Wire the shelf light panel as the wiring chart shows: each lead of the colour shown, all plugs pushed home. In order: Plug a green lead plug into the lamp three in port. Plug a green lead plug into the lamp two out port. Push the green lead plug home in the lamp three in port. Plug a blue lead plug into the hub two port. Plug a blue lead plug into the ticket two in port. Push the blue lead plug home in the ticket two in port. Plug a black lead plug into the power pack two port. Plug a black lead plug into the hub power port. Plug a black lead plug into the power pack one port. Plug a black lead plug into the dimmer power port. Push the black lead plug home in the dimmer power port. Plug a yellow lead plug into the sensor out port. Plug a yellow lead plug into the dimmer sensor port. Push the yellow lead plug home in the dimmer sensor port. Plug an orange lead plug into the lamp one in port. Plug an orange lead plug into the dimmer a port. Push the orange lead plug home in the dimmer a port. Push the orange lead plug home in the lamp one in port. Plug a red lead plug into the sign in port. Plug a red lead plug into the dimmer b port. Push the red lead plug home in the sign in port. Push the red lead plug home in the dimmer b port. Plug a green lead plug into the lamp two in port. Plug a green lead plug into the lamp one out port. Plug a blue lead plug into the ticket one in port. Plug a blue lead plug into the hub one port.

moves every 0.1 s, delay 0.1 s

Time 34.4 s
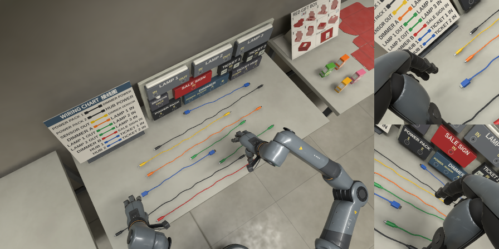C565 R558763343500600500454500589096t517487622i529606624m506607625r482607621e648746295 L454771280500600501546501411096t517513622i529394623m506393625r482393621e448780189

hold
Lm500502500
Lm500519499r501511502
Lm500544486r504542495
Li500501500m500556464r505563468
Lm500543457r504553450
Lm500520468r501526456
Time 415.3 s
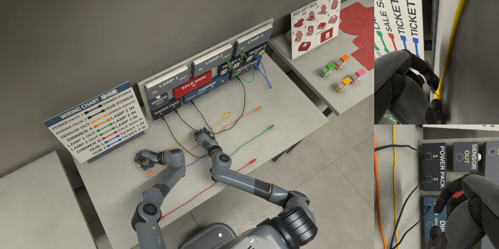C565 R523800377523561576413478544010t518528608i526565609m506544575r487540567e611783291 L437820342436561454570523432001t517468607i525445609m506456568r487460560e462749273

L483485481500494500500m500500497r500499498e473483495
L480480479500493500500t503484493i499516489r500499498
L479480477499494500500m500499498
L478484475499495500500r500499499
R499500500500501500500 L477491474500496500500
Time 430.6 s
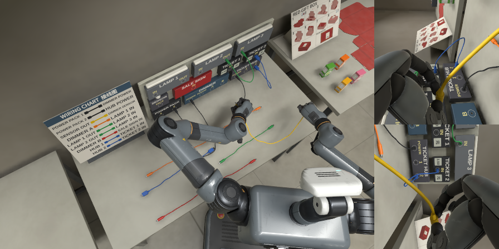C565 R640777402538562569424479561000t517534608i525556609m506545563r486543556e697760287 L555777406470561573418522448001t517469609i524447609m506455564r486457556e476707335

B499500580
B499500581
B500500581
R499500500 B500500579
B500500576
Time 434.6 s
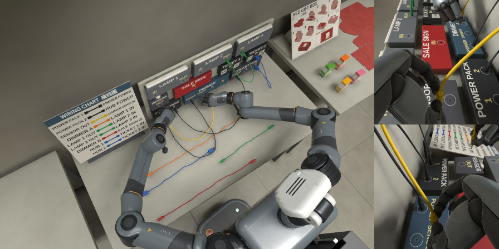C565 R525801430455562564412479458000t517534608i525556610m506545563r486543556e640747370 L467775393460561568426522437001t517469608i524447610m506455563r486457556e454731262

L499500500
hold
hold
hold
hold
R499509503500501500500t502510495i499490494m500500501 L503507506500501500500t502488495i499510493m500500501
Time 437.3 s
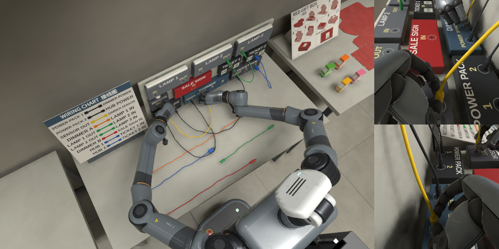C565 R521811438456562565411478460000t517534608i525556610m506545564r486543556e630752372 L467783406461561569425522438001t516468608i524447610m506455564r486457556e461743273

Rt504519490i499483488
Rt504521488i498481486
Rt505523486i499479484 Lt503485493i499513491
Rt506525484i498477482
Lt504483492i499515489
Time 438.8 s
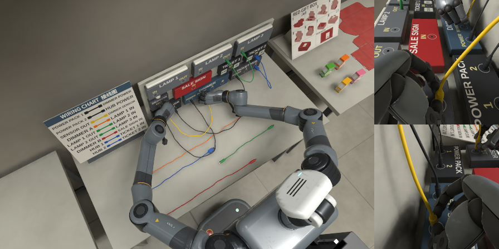C565 R521811439456562565411478460000t516534608i525555610m506545564r486543556e629752372 L467782406461561569424522438001t517468608i524447610m506455563r486457556e462743274

L496501504t504477487i498520484
L496501504t505475486i499522482
Lt505474485i498522481
L496501504
L497500502
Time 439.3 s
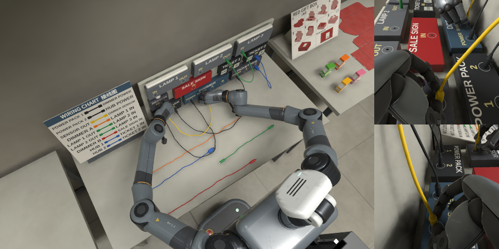C565 R521811439456562565411478460000t516534608i525555610m506545564r486543556e629752372 L466783407461561569424522438001t517468608i524447610m506455563r486457556e462744274

hold
hold
hold
R498500503 L497501503
R498499504 L497501504
L496500505
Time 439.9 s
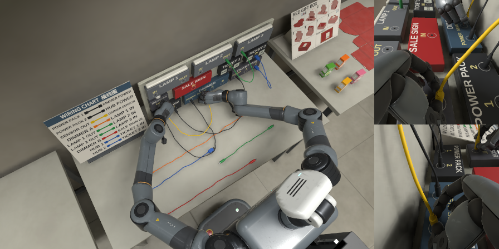C565 R521811439456562565411479460000t516534608i525555610m506545564r486543556e629752372 L466782407461561569424522438001t517468608i524447610m506455563r486457556e462744274

R497500505
R497500505
R497500505
R497500505
hold
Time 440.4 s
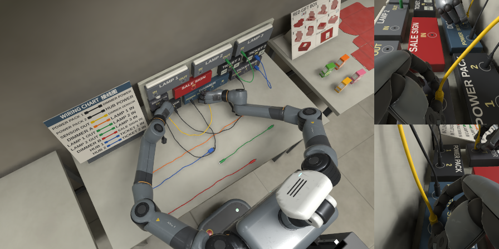C565 R520811440456562564411478460000t516534608i525555610m506545564r486543556e628751372 L466782407461561569424522438001t516468609i524447610m506455563r486457556e463744275

hold
R497500505505501494500 L496501504
R496500505509500487500 L496502504
R496500505510500484500 L495502505
R496501505511500484500
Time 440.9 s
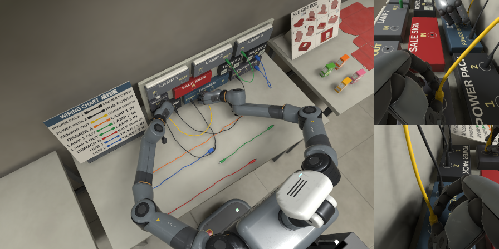C565 R520811440463562570409493459000t517534608i525555610m506545564r486543556e628749374 L466782407461561569424522438001t516468609i524447609m506455563r486457556e463744275

R496502505511500484500
R496501505509500485500
R497500506501500497500
R498500507494500509500
R500502507490501515500
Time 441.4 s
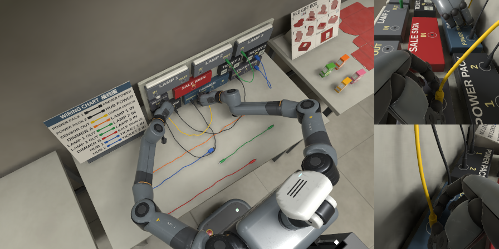C565 R520810440473559576410513459000t517534608i525555609m506545564r486543556e624742377 L466782407461561569424522438001t516468609i524447609m506455563r486457556e463744275

R500501507490501516500
R499501507490500516500t507526482i499478483
R499501507490500517500 Lt507474484
R499501507490500517500
R499502507491500514500
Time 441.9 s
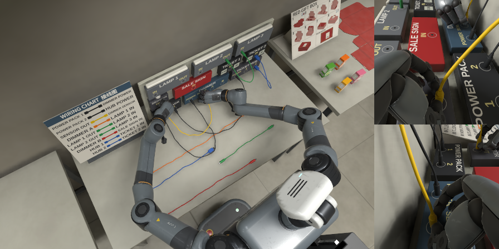C565 R520810440455562565411477460000t517534608i525555609m506545564r486543556e628751373 L466782407461561569424522438001t516468609i524447609m506455563r486457556e463744275

R498502506498500503500
R496502505506500492500
R496502505506500491500
hold
hold
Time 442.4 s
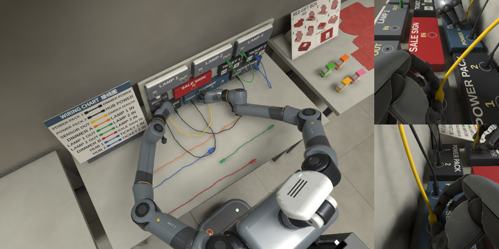C565 R520810440455562565411478459000t517534608i525555609m506545564r486543556e628752372 L466782407461561569424522438001t517468609i524447609m506455563r486457556e463744275

R497502506504501493500 L496502506496500507500
R496502505508501487500 L497503506492500514500
R496502504510500484500 L497503506490500516500
R497502503510500483500 L497503505489500516500
R497503504510500483500 L497503505489500517500
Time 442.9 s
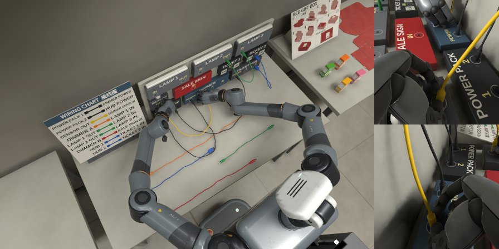C565 R520810441467561573409500459000t517534609i525555609m506545564r486543556e626748375 L466783408450560563422500437001t517468609i524447609m506455563r486457556e461729281

R497503504509500486500 L495503504491500515500
R499502505502500497500 L495502504498500503500
R500501506494500509500 L495501504505500490500
R500501506490500515500 L494501503509500484500
R499501506490500516500 L494501503510499484500
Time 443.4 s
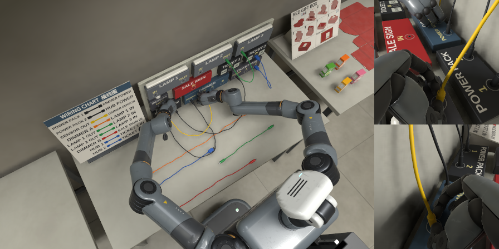C565 R520810441470560574409506459000t517534609i525555609m506545564r486543556e624744377 L466783408447560560422494437001t517468609i524447609m506455563r486457556e464718287

R499501506490500516500t506526481i498479484 L495501504510499484500
R500501507490500517500 L495501504511500484500
R499501507490500517500 L494502504511500484500
R499501506491500514500 L494502504509499486500
R498501506498500503500 L495502505502499497500
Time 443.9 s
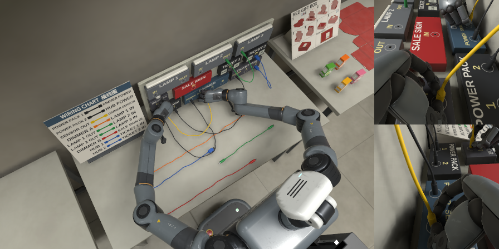C565 R520810441452561562413471461000t517534609i525555609m506545564r486543556e627753372 L466782408465560572426529439001t517468609i524447609m506455563r486457556e464748275

R497502505505501492500 L496503505496500508500
R497502505506501492500 L496502505496500509500
R497501505 Lt505474483i498522483
hold
hold
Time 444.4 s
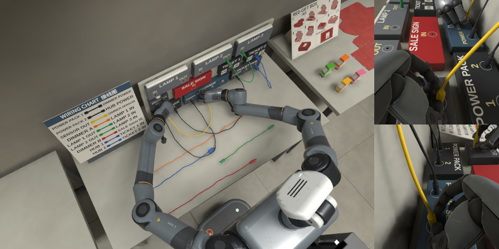C565 R520810441455561565411478460000t517534609i525555609m506545564r486543556e627752372 L466782408461560570424522438001t517469609i524447609m506455563r486457556e463745275

R499501503 L496502506495500507500
R499501501 L497503506491500514500e495459518
R499502501 L497503506490500516500
L496503506490500516500
Rt506523484i499482488m500501499 L495503506490500517500
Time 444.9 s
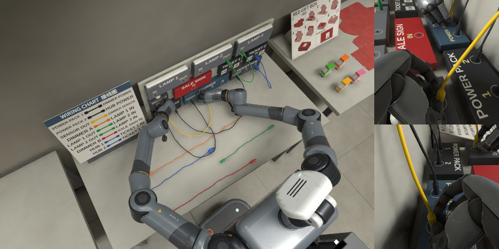C565 R520810441456561565411478460000t517534609i525555610m506545564r486543556e628753372 L466783408450560562422500437001t517469609i524447609m506455563r486457556e462730281

Rt505519487i499485491m500501498r500501499 L494503505491500515500
Rt504514490i499489494 L494502505498500503500
Rt504514491i499490495 L495501504505499490500
R499501501500500499500t504515490i499489494m500500501 L495502502509499485500
Rt504514491 L494502502510500484500
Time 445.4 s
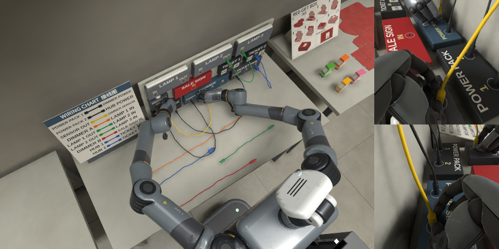C565 R520810441456561565411478460000t517535608i525556610m506546562r486544555e628753372 L466783409447559560423494437001t517469609i524448609m506455563r486457556e464719287

Ri499489494r500500501 L495502503510500484500
L495502503510500484500
L495502502511500484500
Rm500499500 L494502502509499486500
L496503503502499497500t505474484i498522481
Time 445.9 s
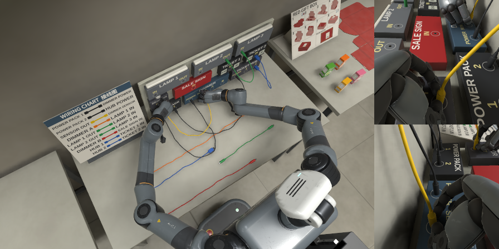C565 R520810441456561565411478460000t517535608i525556610m506546563r486544556e628752372 L465782409465560572426529440001t516468609i524447610m506455563r486457556e465749275

L497503504495499508500
L497503504495500508500
L496503503
hold
hold
hold
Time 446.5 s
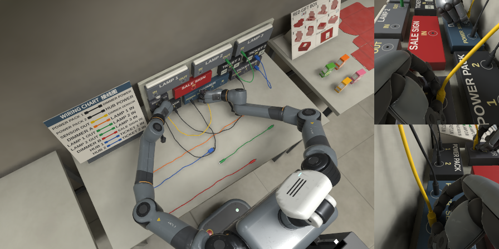C565 R520810441456561565411478460000t517535608i525556610m506545563r486544556e628752372 L465782409461560570424523439001t516468609i524447609m506455563r486457556e464746276

R499502502
R499503503
Ri499488492
R499503503t504517490i499486491r500499500
Rt505519488i499483489
Rt505521487i498481487
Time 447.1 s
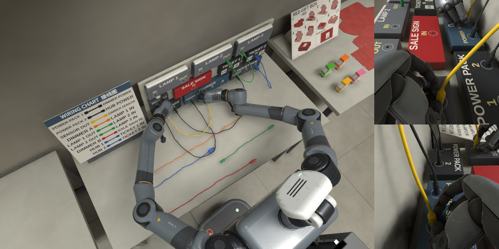C565 R520810441455561565411478460000t517535608i525556610m506545563r486543556e628752372 L465782409461560570424522439001t516468609i524448609m506455563r486457556e464747276

Rt506524484i499478484
Rt506525483i498478483 L496503504
hold
L495503505
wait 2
L497502502
L499502500
L500502499
L501502498t506475485i499521483
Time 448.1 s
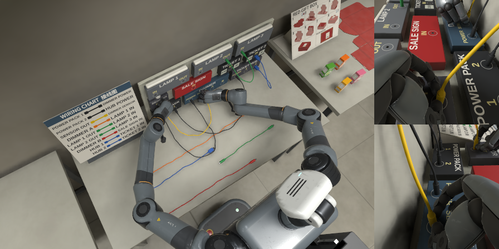C565 R520811441455561565411478460000t517535608i525556610m506545563r486543556e628752372 L465782409461560570424522439001t516468609i524448610m506455563r486457556e464746276

Li499521482
Lt506474483i498522480
R498503503 L501502498
hold
L500502499
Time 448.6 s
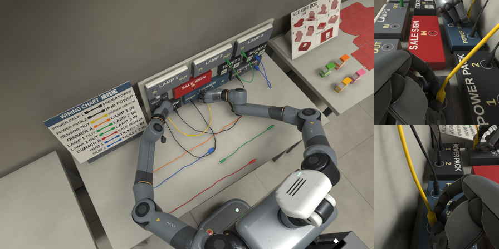C565 R520811441456562565411478460000t517535608i525556610m506545563r486543556e628752372 L465782408461560570424522438000t515468609i524447610m506455563r486457556e463746275

L500502500
L499502501
hold
R499502503 L499502502
hold
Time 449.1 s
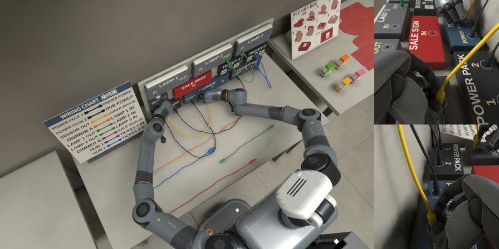C565 R520811441456561565411478460000t517535608i525556610m506545563r486543556e628753372 L465782408461560570424522438000t515468609i524447610m506455563r486457556e464746275

L499502501
Rt505519488i499482487 Lt506480489i499518485
Rt502507497i500493497 Lt502493497i499507496
Rt500499500i500501500 Lt500501500i500499500
Rt500498500 Lt500502500
Rt500498500i500503500 Lt500502500i500497500
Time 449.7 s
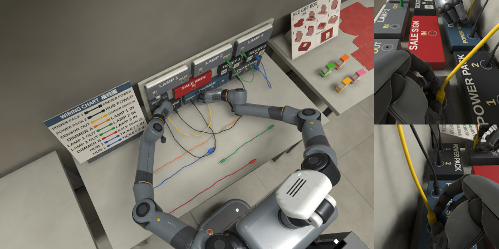C565 R520811441456562565411478460000t517534608i525556610m506545563r486543556e628752372 L465782408461560570424522438001t515468609i524447610m506455563r486457556e464746275

R499502501t500497500i500503500 Lt500503500i500497500
Rt500494500i501507500m500500502r500499502 Lt501505500i501493500m500501502r500501502
Rt501493500i501507499m500500506r500499505 Lt501506500i501489499m500501506
Rt500496500i500505499m500498507r500498506 Lt502502499i501492499m500502507r500502508
Rt501500500m500499508r500498506 Lt501499499i500496499m500501507
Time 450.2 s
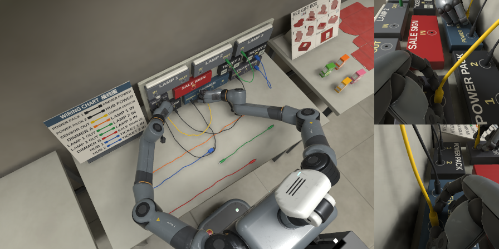C565 R519811441456562565411478460010t517527608i525564609m506544567r487542560e627753372 L465783408461560570424522438011t516474608i525437609m506456566r487458558e464746275

Rt500501500r500499505 L501498500m500500506r500502508
Rt500501500i500499500m500501504r500500504 L502489493t501498500i500501500m500499505r500500509
L504481484r500500508
L503478478r500499502
Rm500500501r500500501 L502481478r500499497
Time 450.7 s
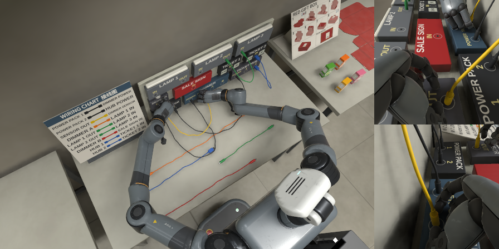C565 R520811441456562565411478460009t517528608i525564609m506544574r487540566e627753372 L466777404461560570424522438009t517472608i526436609m506456574r487460571e460741272

L501489487r500500496
hold
hold
hold
L500500499
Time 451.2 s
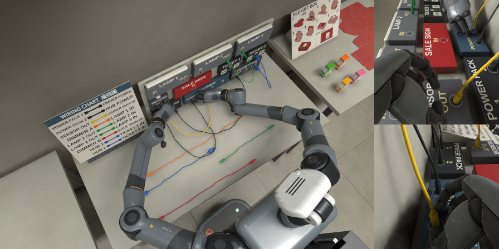C565 R520811441456562565411478460009t517528608i525564609m506544575r487540567e627753372 L467773399461560570424522438009t517471608i526436609m506456575r487460567e456734267

hold
R500499499
R501498499
hold
hold
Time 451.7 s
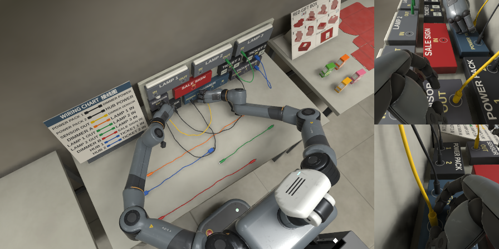C565 R520811441456562565411478460009t517528608i525564609m506544575r487540567e628752372 L466773399461560570424522438009t517471608i526436609m506456575r487460567e456734267

hold
R501501497
R502502496501500501500
R503502496
R502503496
hold
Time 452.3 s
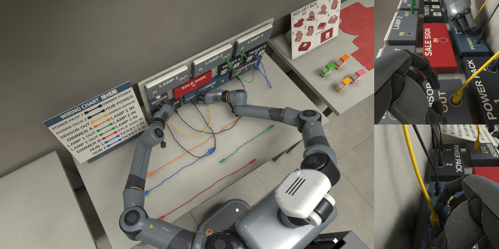C565 R521811440455561566411478460009t517528608i525564609m506544575r487540567e629754371 L466773399461560570424522438009t517471608i526436609m506456575r487460567e456734267

hold
hold
Rt500504500i500495500
hold
Rt500504500i500495500
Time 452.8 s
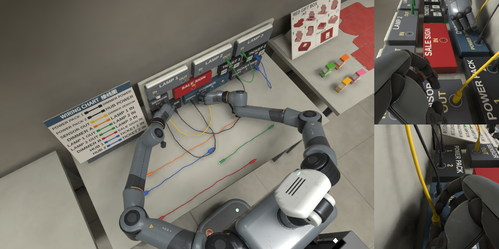C565 R521812439455561566411478460006t517530608i525561609m506544575r487540567e629755370 L466773399461560570424522438009t517471608i526436609m506456575r487460567e456734267

Ri500495500
Rt500502500i500495500
Rt500497500i500497500
Rt501502498i500497497m500500499r500500499
R501500500t501507496i499494495m500500497r500500497
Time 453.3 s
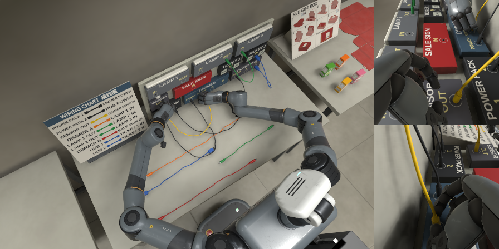C565 R521812439455561566411478460003t517531608i525556610m506544575r487540567e630755370 L466773399461560570424522438009t517471608i526436609m506456575r487460567e456734267

Rt501511495i499492494
Rm500500497r500500497
Rt502510496i499490495m500500497r500500497
Rm500500497r500500497
Rm500500497r500500497
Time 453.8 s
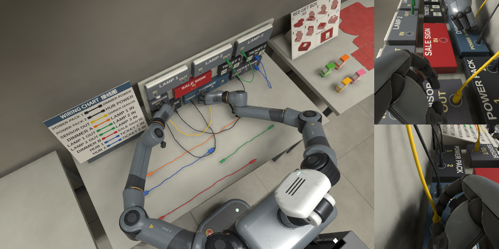C565 R521812439455561566411478460000t516534606i525556609m506544570r487540562e630755370 L466773399461560570424522438009t517471608i526436609m506456575r487460567e456734267

Rm500500497r500500497
hold
Rm500500497r500501497
hold
R501500501
Rt503508497i500491495m500501498r500501499
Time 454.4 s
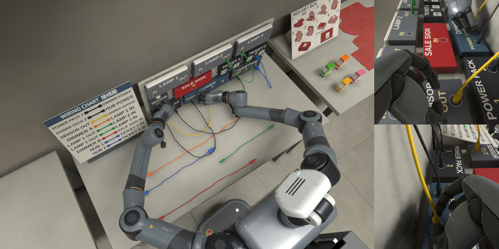C565 R521812439455561566411478460000t516534607i525555609m506544565r487541557e630755370 L466773399461560570424522438009t517471608i526436609m506456575r487460567e456734267

Rt502505499i499494497
Rt503506498i500493496r500501499
Rt502507497i499492495
R500500501t503510496i499489493r500501500
R499500502t504517491i499483488m500500501r500500501
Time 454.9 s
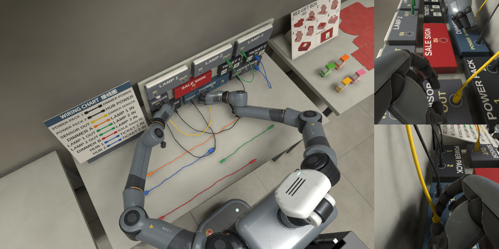C565 R521812439455561566411478460000t516533607i525556609m506545564r486542556e630754370 L466773399461560570424522438009t517471608i526436609m506456575r487460567e456734267

R499499503t505522487i498479483
R499499504t505523487
R498499505501500499500i498477482m500500499
R497499505504500494500r500500499
R497499505508500488500t508522488
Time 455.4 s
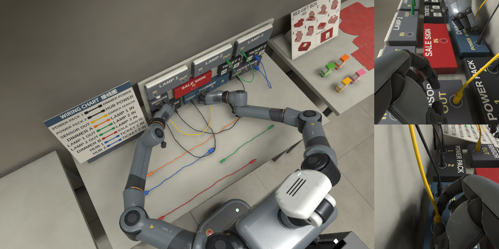C565 R521812439456561566411480459000t514535606i525555609m506545564r486542557e629754371 L467773399461560570424522439009t517471608i526436609m506456575r487460567e456734267

R497499505510500484500
R496499505511500483500
R496499505511500484500
R496499505509500486500
R497498505501500497500
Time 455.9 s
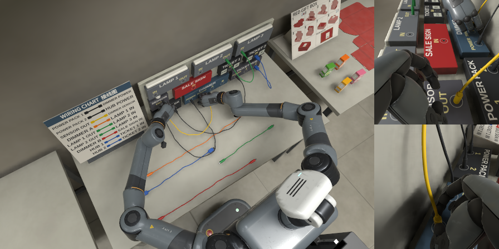C565 R521812440473558577410514459000t514535606i525555609m506545563r486542556e626746375 L467773399461560570424522439009t517471608i526436609m506456575r487460567e456734267

R498498506494500510500
R498498507491500515500
R498498507490500516500
R498498507490500517500
R497498507490500517500
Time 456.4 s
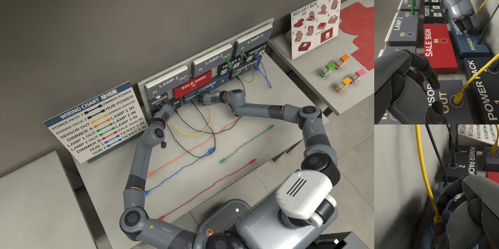C565 R521812440462561569410491458000t514535606i525555609m506545563r486542556e628750373 L467773399461560570424522439009t517471608i526436609m506456575r487460567e456734267

R498498507490500517500
R498498507492501515500e495508496
R497498507499501503500e496499501
R496498506506500492500
R496498506506500492500
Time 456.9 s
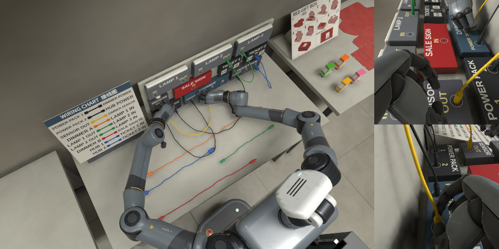C565 R521812440452561563413472460000t514535606i525555609m506545563r486542556e628755370 L467773399461560570424522439009t517471608i526436609m506456575r487460567e456734267

hold
hold
R496498506505500493500
R496498506509500486500
R495498507510500484500
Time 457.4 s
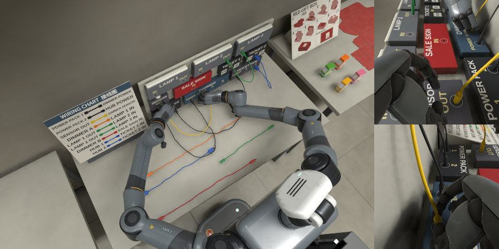C565 R521812440459561568410486459000t514535606i525555609m506545563r486542556e628753372 L467773399461560570424522439009t517471608i526436609m506456575r487460567e456734267

R495498506509500486500
R497498505502500498500
R498498505494500510500
R499498506490500515500
R499498506490500516500
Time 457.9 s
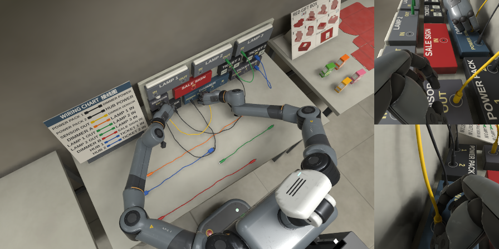C565 R520812441462561570409491458000t514535606i525555609m506545563r486542556e627750373 L467773399461560570424522439009t517471608i526436609m506456575r487460567e456734267

R499497506490500517500
R499497506492500515500
R498498506499500503500
R497498505506500492500
R497497505505500492500
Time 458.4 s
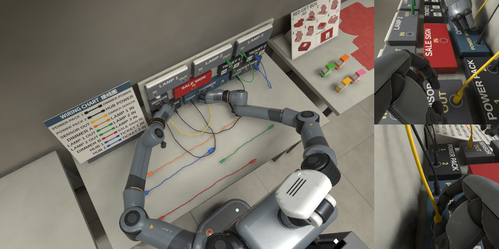C565 R520812441452561563413472460000t514535606i525555609m506545563r486542556e627755371 L467773399461560570424522438009t517471608i526436609m506456575r487460567e456734267

R498497505502500497500
hold
hold
R497498506
hold
hold
